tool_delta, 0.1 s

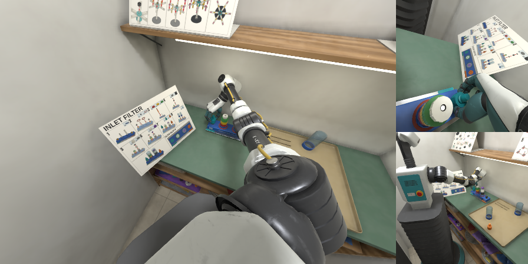R 99 592 590, 0 100 0, -93 -1 -37, 30, tips 15 24 124, 24 69 125, 6 69 126, -10 40 65, -22 39 59. Base. Head -38 50. Camera 669, 1 78 63, 100 -1 0

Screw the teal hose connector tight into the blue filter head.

R500499500500500509484t501513497i499493499m500495498r500500498l501500497
